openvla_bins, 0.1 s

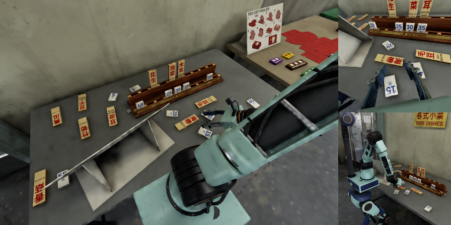R 171 30 712, -60 4 80, 53 -72 44, 59. Base. Camera 1460, 0 -60 -80

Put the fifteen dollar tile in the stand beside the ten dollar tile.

136 138 122 133 117 136 109 128 128 128
